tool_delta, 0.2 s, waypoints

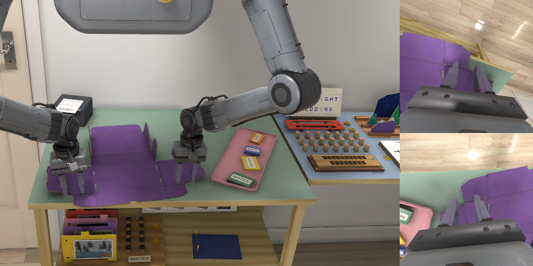R 22 830 1149, -8 100 -2, -96 -8 -27, 36. L -298 832 1061, 8 100 2, -96 8 -27, 36. Base. Camera 870, 4 50 86, 100 -8 0

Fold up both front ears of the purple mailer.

R505503517499501500500 L505497516501500500500 B500500500
